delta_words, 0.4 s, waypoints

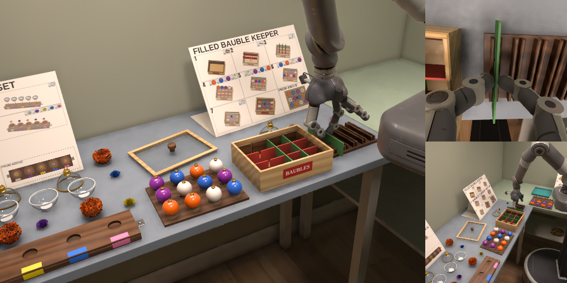R 291 595 1080, 8 100 5, 89 -9 45, 4, tips 0 -15 176, 30 124 157, 0 12 178, -30 124 157. Base. Camera 1455, -3 49 87, 100 7 0

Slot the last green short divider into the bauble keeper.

R up 7 close 4t500504499i500497502m500494498r500497502 B500500500
